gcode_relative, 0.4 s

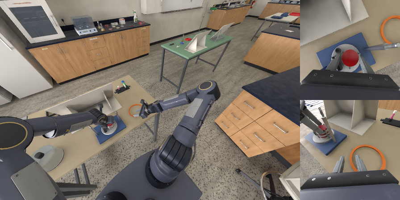R 469 -235 57, 59 52 -61, 66 -75 0, 35. L 506 -28 76, 31 -16 -94, -48 -88 -1, 62. Base. Head -37 49. Camera 35 -50 743, 52 -40 -75, -61 -80 0

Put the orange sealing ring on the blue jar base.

T1 G91 G1 X13.4 Y11.7 Z-29.4 A-0.3 B0.4 C0.0 S35.1
T2 G91 G1 X-18.5 Y10.5 Z48.8
